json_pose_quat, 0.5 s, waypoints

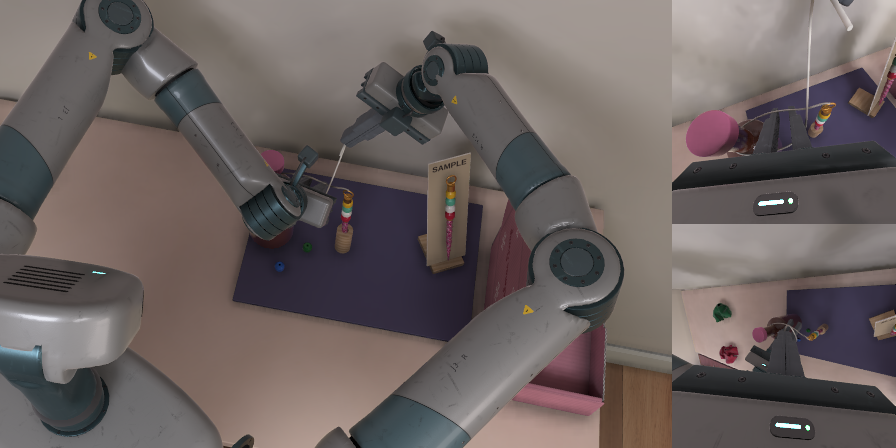R 654 34 322, -13 48 -87, 21 -84 -50, 0. L 626 78 164, 66 11 -74, 17 -99 0, 18. Base. Camera -25 -303 1411, 43 22 -88, 55 -83 7
{"right": {"position": [0.654, 0.034, 0.322], "rotation": [0.255, -0.959, -0.119, 0.034], "gripper": 0.000}, "left": {"position": [0.626, 0.078, 0.164], "rotation": [0.030, -0.929, -0.080, -0.359], "gripper": 0.018}, "base": [0.000, 0.000, 0.000]}

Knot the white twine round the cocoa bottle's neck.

{"right": {"position": [0.687, 0.078, 0.242], "rotation": [0.256, -0.963, -0.085, 0.024]}, "left": {"position": [0.627, 0.078, 0.164]}}
